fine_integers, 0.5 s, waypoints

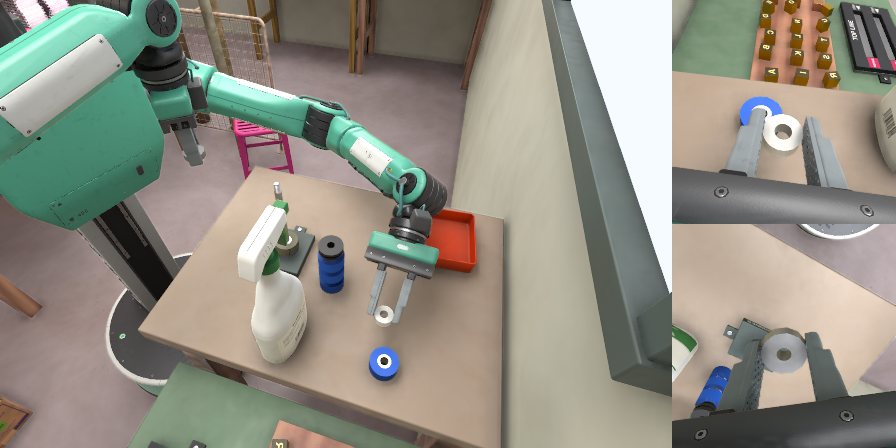R 422 80 250, 0 0 -100, -84 54 0, 34. L 801 105 87, 24 -83 -50, -96 -27 -1, 30. Base. Camera 902 -155 614, -40 52 -76, 79 61 0
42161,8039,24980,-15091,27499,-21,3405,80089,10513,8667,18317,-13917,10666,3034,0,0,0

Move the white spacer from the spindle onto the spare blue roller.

42127,8055,25013,-15092,27499,-16,0,81976,10314,6354,18369,-13896,10715,2071,1,-10,-1
